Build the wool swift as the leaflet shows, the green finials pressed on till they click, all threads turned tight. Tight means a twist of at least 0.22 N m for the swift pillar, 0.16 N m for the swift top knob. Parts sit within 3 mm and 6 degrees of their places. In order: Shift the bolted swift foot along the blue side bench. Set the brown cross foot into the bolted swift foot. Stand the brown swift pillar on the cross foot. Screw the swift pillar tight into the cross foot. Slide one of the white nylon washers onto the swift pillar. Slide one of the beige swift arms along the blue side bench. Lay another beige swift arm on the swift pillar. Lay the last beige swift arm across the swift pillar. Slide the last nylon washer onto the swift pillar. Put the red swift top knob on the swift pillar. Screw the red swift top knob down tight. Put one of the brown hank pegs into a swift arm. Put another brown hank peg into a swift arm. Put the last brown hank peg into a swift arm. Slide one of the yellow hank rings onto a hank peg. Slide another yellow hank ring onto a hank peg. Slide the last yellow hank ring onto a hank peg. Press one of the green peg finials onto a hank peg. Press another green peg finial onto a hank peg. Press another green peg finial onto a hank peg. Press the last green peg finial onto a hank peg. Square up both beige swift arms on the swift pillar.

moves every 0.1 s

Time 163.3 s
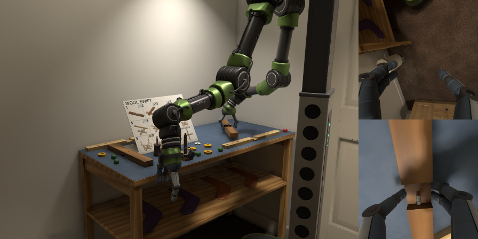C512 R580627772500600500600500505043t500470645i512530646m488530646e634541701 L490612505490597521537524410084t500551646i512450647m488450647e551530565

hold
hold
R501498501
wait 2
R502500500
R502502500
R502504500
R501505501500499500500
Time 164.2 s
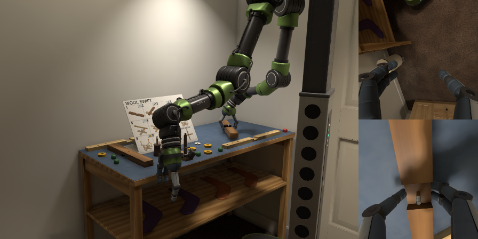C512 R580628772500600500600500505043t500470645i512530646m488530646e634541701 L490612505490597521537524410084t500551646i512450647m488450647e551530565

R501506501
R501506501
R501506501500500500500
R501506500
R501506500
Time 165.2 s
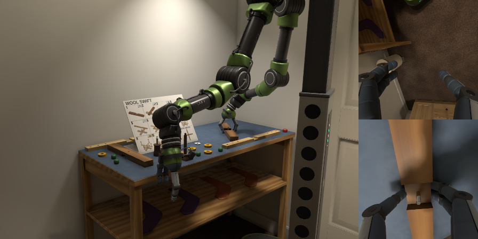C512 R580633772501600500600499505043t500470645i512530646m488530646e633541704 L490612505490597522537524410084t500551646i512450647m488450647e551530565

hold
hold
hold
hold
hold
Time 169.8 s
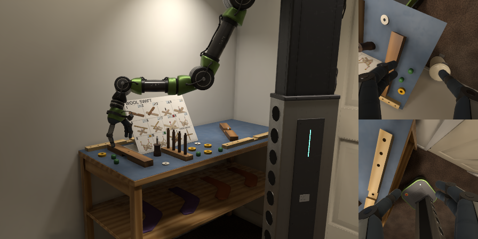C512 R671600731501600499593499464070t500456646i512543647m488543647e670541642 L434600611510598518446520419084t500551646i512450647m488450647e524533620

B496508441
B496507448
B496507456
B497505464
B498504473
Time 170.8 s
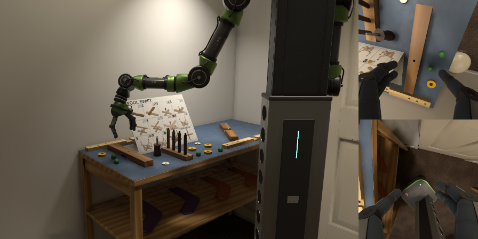C512 R688600717501600499585499447070t500456646i512543647m488543647e670541628 L433600644513598516431520430084t500551646i512450647m488450647e523533638

hold
R501501499 L501501499
R501508499e500508500 L501507499e500508500
R501517499e500517500 L501516499e500517500
R501526499e500525500 L501525499e500525500
R501532499e500528500 L501531499e500528500
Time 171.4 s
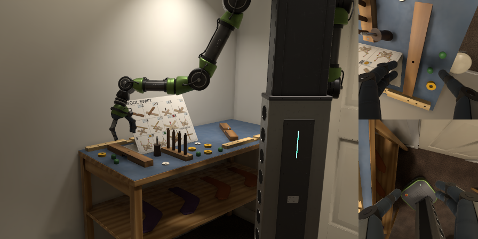C512 R688604717501600499585499447070t500456646i512543647m488543647e670545628 L433604644513598516431520430084t500551646i512450647m488450647e523537638

R501533499e500529500 L501532499e499528500
R501529499e500529500 L501528499e500529500
R501520499e500526500 L501519499e501526500
hold
hold
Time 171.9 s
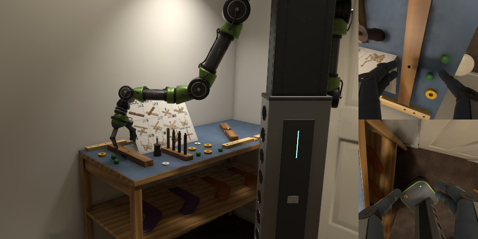C512 R688614717501600499585499447070t500456646i512543647m488543647e670555628 L433614644513598516431520430084t500551646i512450647m488450647e523547638

hold
hold
hold
L494508506499504501500
L488516512497507502500
L488521518496509502500
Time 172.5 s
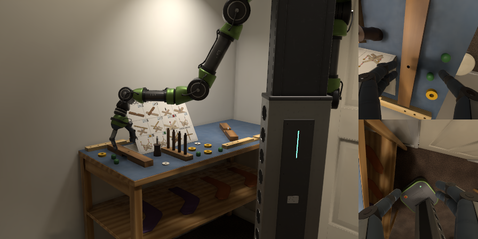C512 R688614717501600499585499447070t500456646i512543647m488543647e670556628 L432617645513598514429519432084t500551646i512450647m488450647e522547639

L494521519496509502500
L499515514
hold
hold
hold
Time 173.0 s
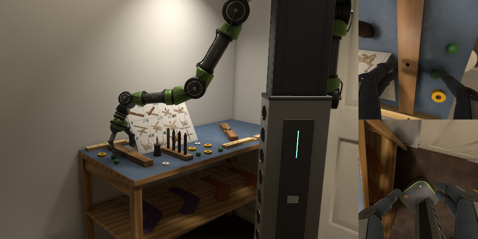C512 R688614717501600499585499447070t500456646i512543647m488543647e670556628 L430622650512599510424516437084t500551646i512450647m488450647e520546641

R501500499 L501500499
hold
hold
Lt500491500i500489500m500489500
Lt500472500i500488500m500488500
Lt500474501i500488500m500488500
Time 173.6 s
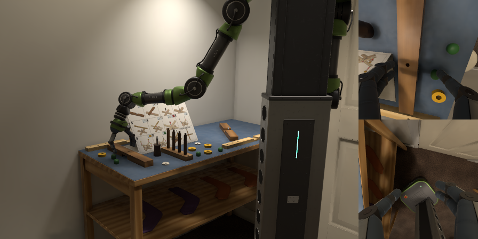C512 R688614717501600499585499447070t500456646i512543647m488543647e670556628 L430622650512599510424516437085t500546646i512445647m488445647e520546641

Lt500476499i500494499m500494499
Lt500484499
hold
Li500499500m500499500
hold
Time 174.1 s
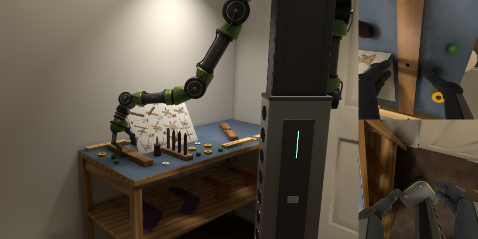C512 R688614717501600499585499447070t500456646i512543647m488543647e670556628 L430622650512599510424516437062t500515646i512436646m488436646e520546641

hold
L503510500
L504520501
L505524502
L504521502
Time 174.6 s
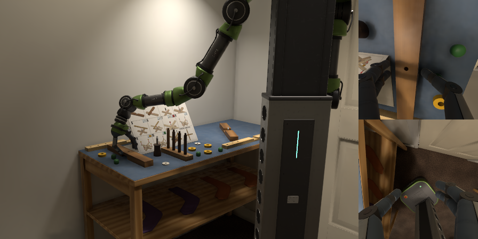C512 R688614717501600499585499447070t500456646i512543647m488543647e670556628 L431628650512599510424516437062t500514646i512436647m488436647e519545642

L503513501
hold
hold
L501500499
hold
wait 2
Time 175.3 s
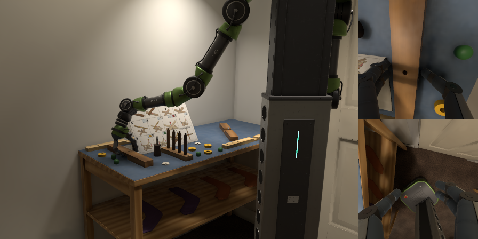C512 R688614717501600499585499447070t500456646i512543647m488543647e670556628 L431631651512599510424516437062t500514646i512436647m488436647e518545642

Lt500482493i500514501m500514501
Lt500477489i500522502m500522502
Lt500480490i500521501m500521501
Lt500474483i500525500m500525500
Lt500472479
hold
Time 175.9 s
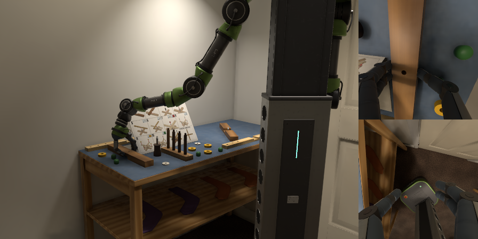C512 R688614717501600499585499447070t500456646i512543647m488543647e670556628 L431631651512599510424516437044t500504642i512443647m488443647e519545642

Lt500474480
Lt500475482i500526501m500526501
Li500527501m500527501
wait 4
L501497499
hold
hold
hold
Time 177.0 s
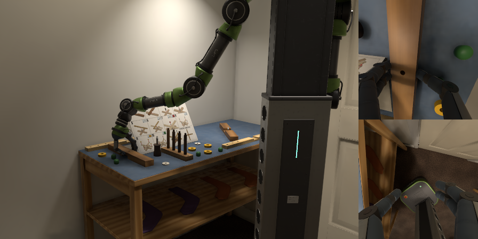C512 R688614717501600499585499447070t500456646i512543647m488543647e670556628 L431631651512599510424515437043t500502641i512442647m488442647e519545642

L501489499
L501480499
L500471499
L499464499
L495453499502501499500
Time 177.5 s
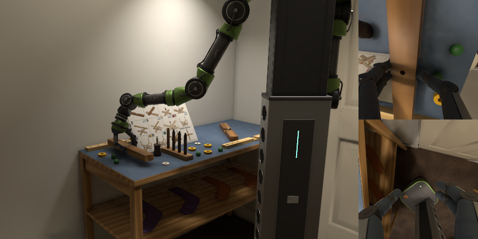C512 R688614717501600499585499447070t500456646i512543647m488543647e670556628 L431623651512599510424515437043t500502640i512442647m488442647e521546641

L491443498504501498500
L487436499506503498500
L484432499507504497500
L483431501507505497500
L483430502507506497500
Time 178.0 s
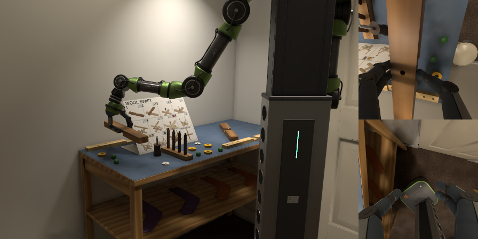C512 R688614717501600499585499447070t500456646i512543647m488543647e670556628 L425598651515597516422522442043t500502640i512442647m488442647e517545640

L483430505507507498500
L485430507508507498500
L488431510508508498500
L492431515509509498500
L499434522508512498500
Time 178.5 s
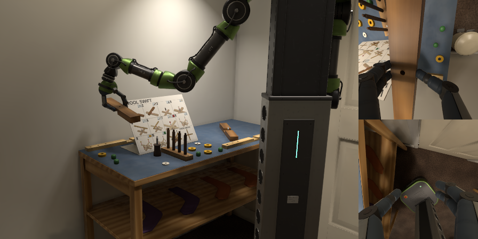C512 R688614717501600499585499447070t500456646i512543647m488543647e670556628 L420572655520595524417529453043t500502641i512442647m488442647e507538640

L507439529506516497500
L517447537502521497500
L525457544499524497500
L534467549497525498500
L539476552495524498500
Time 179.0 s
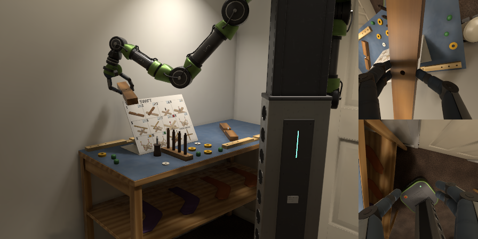C512 R688614717501600499585499447070t500456646i512543647m488543647e670556628 L428555671529594518408532478043t500502641i512442647m488442647e503534646

L544483552495523498500
L546488552495522497500
L548492551496521497500
L549495550496520497500
L550497549496519498500
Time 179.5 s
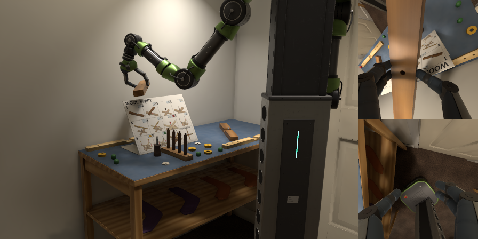C512 R688614717501600499585499447070t500456646i512543647m488543647e670556628 L446551691534594502406534503043t500502641i512442647m488442647e510537657

L551498549497519498500
L552500548497518498500
L553501547498518498500
L553502546498517498500
L554503545498517498500
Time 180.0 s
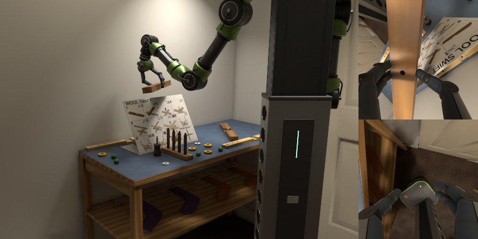C512 R688614717501600499585499447070t500456646i512543647m488543647e670556628 L464552708535593491409536523043t500502641i512442647m488442647e519540665

L555505544498517498500
L555506544498516498500
L556508543499516498500
L556509542499516499500
L557511541498516500500
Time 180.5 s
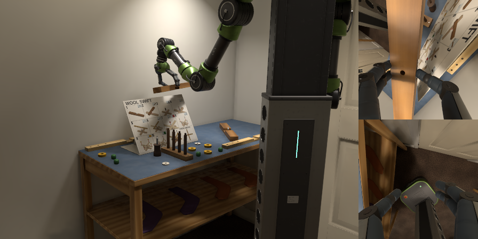C512 R688614717501600499585499447070t500456646i512543647m488543647e670556628 L485555725533592481417538541043t500502641i512442647m488442647e530542672

L557511540498515501500
L557513539498515501500
L557515538498514502500
L558517537498514502500
L558518536499514502500
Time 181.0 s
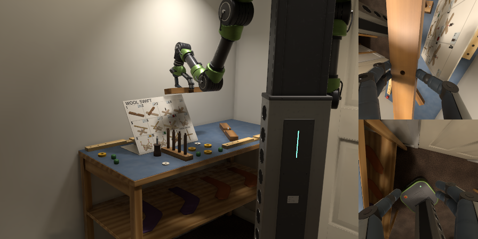C512 R689614717501600499585499447070t500456646i512543647m488543647e670556628 L507561740526592472426538556043t500502641i512442647m488442647e540543677

L558519535500514502500
L558520534500514502500
L558521533500513502500
L558522533501513502500
L557524532502513502500
